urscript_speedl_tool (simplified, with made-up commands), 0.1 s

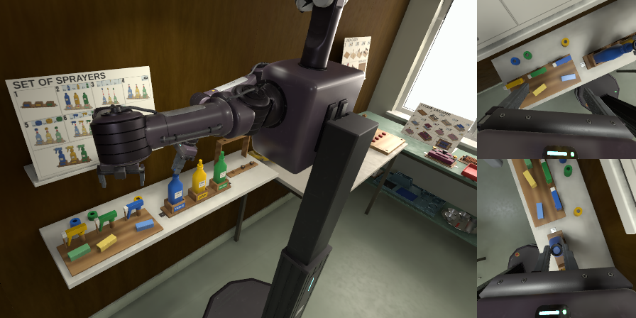R -161 678 948, -30 94 -18, -50 1 87, 24. L -310 641 783, -7 96 25, 97 0 26, 110. Base. Camera 1691, 7 53 84, 99 -13 0

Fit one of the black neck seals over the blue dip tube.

right: speedl(in_tool([-0.015, 0.009, 0.014, 0.03, -0.63, 0.01]), a=5)
right: rq_move(213)
left: speedl(in_tool([0.000, 0.000, 0.000, 0.00, 0.00, 0.00]), a=5)
left: rq_move(0)
set_base([0.000, 0.000, 0.00])
